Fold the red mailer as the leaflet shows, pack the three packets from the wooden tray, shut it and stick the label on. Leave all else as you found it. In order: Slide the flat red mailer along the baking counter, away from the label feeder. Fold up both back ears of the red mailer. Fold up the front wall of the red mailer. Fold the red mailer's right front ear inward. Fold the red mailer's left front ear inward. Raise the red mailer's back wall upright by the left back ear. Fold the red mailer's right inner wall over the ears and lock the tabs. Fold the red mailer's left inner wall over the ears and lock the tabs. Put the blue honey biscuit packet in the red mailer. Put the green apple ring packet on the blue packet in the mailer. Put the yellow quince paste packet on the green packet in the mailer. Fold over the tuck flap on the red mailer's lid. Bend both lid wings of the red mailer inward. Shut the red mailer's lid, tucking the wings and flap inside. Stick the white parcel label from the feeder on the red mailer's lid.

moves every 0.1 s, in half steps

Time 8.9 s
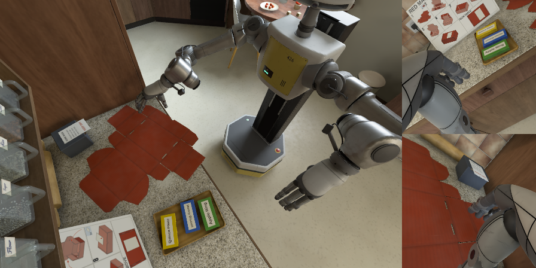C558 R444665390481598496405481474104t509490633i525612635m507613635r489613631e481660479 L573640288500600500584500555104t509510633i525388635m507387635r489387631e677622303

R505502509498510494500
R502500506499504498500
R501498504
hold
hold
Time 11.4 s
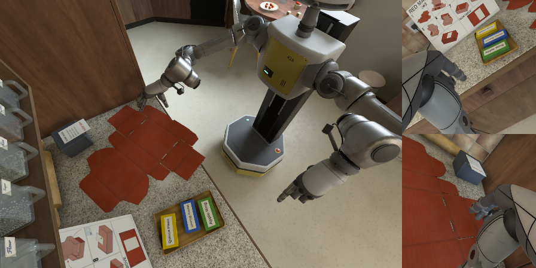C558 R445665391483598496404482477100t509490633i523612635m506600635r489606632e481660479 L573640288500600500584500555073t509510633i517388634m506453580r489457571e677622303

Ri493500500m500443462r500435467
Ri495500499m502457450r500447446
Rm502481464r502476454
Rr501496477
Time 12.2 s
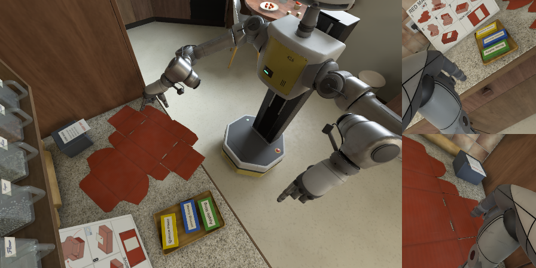C558 R445665391483598496404482477071t509490633i517608636m507547580r489544572e481660479 L573640288500600500584500555073t509510633i517388634m506453580r489457571e677622303

R494498500499502498500t501506501i500499500 L486502510500498500500t501494500i500508501
R485498498498504494500t501508501i500496500 L463508522502494499500t501491501i499512501
R471498494499508490500t502510500i500493499 L434514537504488499500t502490500i500512500e415522467
R462498491498512488500t502510500i500496499 L408522549506486498500i500510498
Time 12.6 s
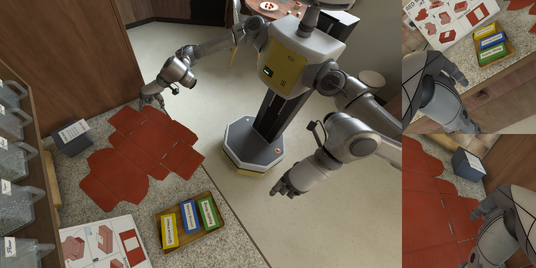C558 R441665389488599496403487481056t510501634i516599637m507547580r489544571e481659476 L563643293501600502580498559054t510498636i516403635m506453580r489457571e669623300

R454498487498514486500t502510498i500497498 L392526556506484498500i500510495
R455496489498512486500t502510495i500495499 L388524559506484498500t501498499i500509492
R455496491496512487500t503510492i500492496 L389522561506482498500t501494499i500509490
R457494490497514489500t503509490i500491492 L391524560506482498500t502491496i501509494
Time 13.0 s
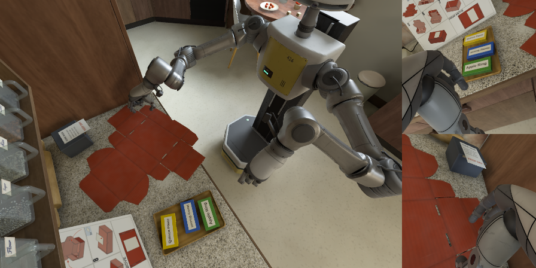C558 R432665386498600495400498490037t513515627i517591633m507547580r489544571e481655469 L539648305502600508572493569042t511493633i516417625m506453580r489457571e638633294

R457496490498514488500t502509493i500491490 L391526560504484499500t502490492i500504497e367508509
R457496488498514486500t500502497i500491492 L391526560504484499500t502491490i500503499e383486514
R455496489496514487500i500496496 L392524558506482498500t502491493e384482523
R455496489497512489500i500496499 L392526558506482500500t500495500i500504499e382496531
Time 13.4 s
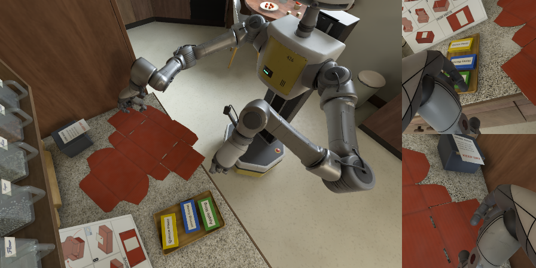C558 R422665383508599494400509500029t514519622i517581623m507547580r489544571e482648461 L516654316504599512563488577028t514481623i517421623m506453580r489457571e612632297

R455500489497512489500t500501500 L392528556506484500500t500490502i502513497m500500497r500499498e384492539
R457504488497512489500t500503500 L392526556506484500500t500502499i500500501m501500500r500499500e387490547
R464512490497512490500t500500501 L393524555506482500500t500501497m500500501r500500501e391492554
R471526494498510492500t500504499i501494498m500500499r500500499 L393528555506482500500t500502497e392508564
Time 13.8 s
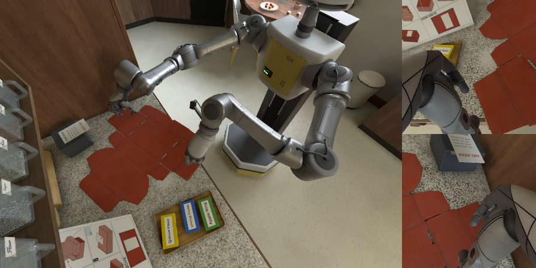C558 R415666380516598492402517507027t515520623i517579624m507547580r489544571e483641451 L496659327503599516554485583025t515479623i517423624m507453580r489456571e588630306

R482534497499506496500t500500499i500500499m500501500r501500500 L401538551506484500500t501498499
R494540500t500499500i500501500m500500501 L413558545504486501500
R501540504t500501500i499503501m500500501 L442570530502490501500t500499500
R503530503500500500500i500501501r499500500 L474568512
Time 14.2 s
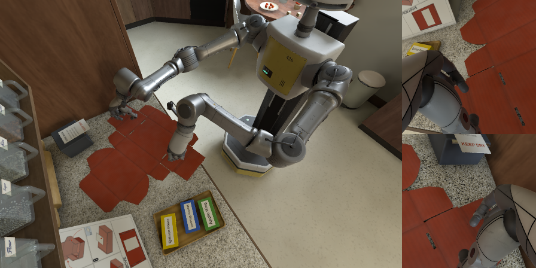C558 R412676380518598491402519510026t515521622i517578623m507547581r490544571e485642449 L477672336503598519545481587024t515478622i517422624m506453580r489457571e571634318

R504516501 L498548501
L505524496
hold
hold
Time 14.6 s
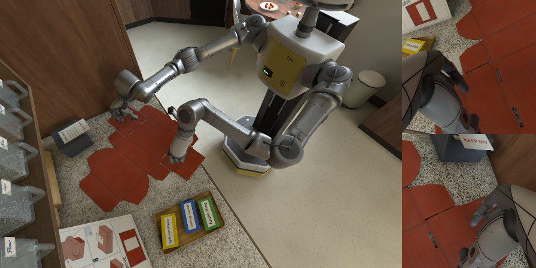C558 R412677380518598491402519510025t515522622i517579624m507547581r489544571e485643449 L477676336502598520545482587024t515478622i517422624m506453580r489457571e571638319

hold
hold
L504498501
R506496500
L504496501
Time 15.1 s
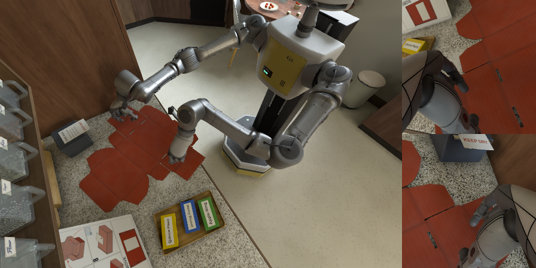C558 R412677380518598491402519510025t515522622i517579624m507547581r489544571e485643449 L477676336502598520545482587024t515478622i517422624m506453580r489457571e572638318

hold
hold
hold
R504498501 Le491520511
Le488552522
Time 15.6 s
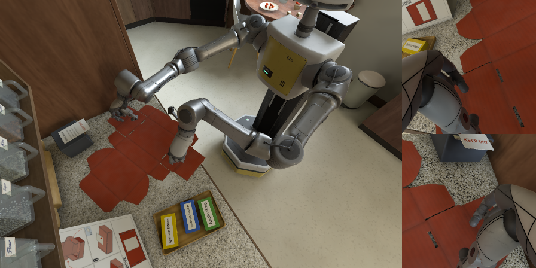C558 R412677380518598491402519510025t515522622i517579624m507547581r489544571e485643449 L477676336502598520545482587024t515478622i517422624m506453580r489457571e571640319

Le483574534
Le480582546
Le478576553
Le478568557
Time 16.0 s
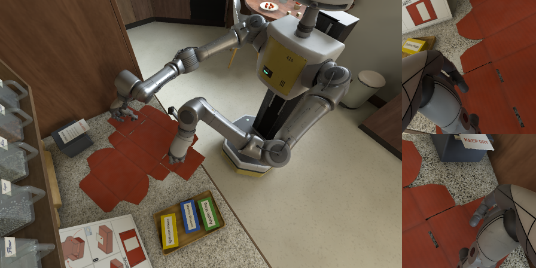C558 R412677380519598491402519510025t515522622i517579624m507547581r489544571e485643449 L477676336502598520545481587024t515478622i517422624m506453580r489457571e568655327

Le479556554
hold
hold
hold
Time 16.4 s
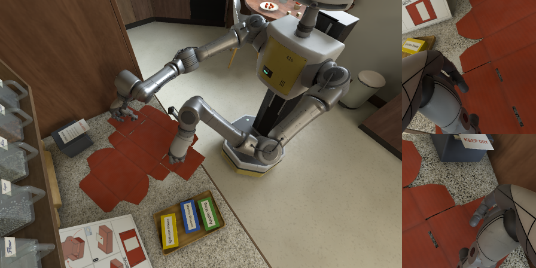C558 R412677380519598491402519510025t515522622i517579624m507547581r489544571e485643449 L477676336502598520545481587024t515478622i517422624m506453580r489457571e566663333

R504516501 L504518499
R506534500 L503536497
R506540500 L501542498
R504528499 L501532498
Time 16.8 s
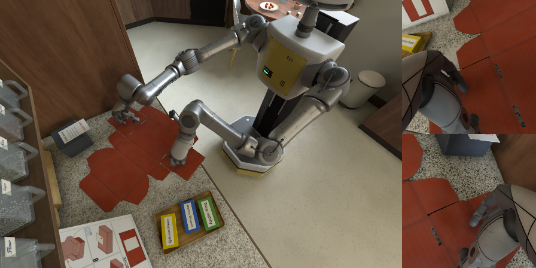C558 R413683379519598491402519510024t515522622i517579624m507547581r489544571e486647449 L477682335502598520545481587024t515478622i517422624m506453580r489457571e568666333

R502516501 L502518499
R507514502500500500500 L504514501i500498501
R515514508i499502501 L506512498
R527512515i499502502 L511512495i499496502
